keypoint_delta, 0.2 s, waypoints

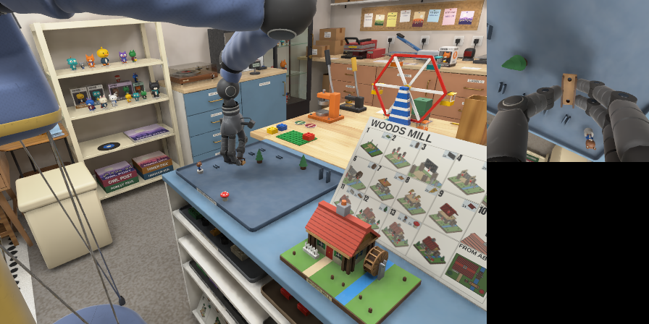R -55 475 1051, 4 100 7, -49 8 -87, 19, tips 0 -20 176, 15 21 178, -15 21 178. Camera 544, -3 43 90, 100 7 0

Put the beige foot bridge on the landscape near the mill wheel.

R504446491495502485508500511t500510497i500493497m500492498
